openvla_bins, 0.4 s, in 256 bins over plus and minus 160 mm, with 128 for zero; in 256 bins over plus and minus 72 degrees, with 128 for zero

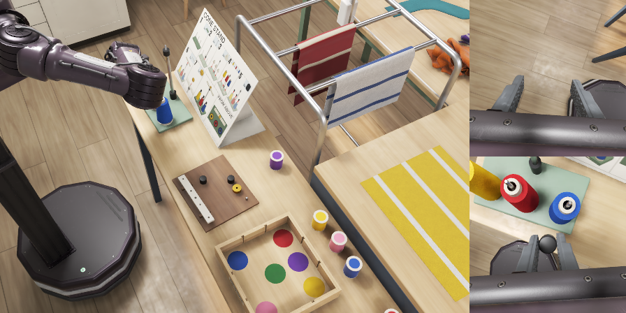R -310 -194 1607, 21 33 92, 80 48 -35, 23. L -856 -485 1841, 32 31 90, 67 60 -44, 64. Base. Camera 1327, 0 -59 -81

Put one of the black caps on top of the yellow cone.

105 55 158 128 141 145 35 128 128 128 128 128 128 149 128 128 128
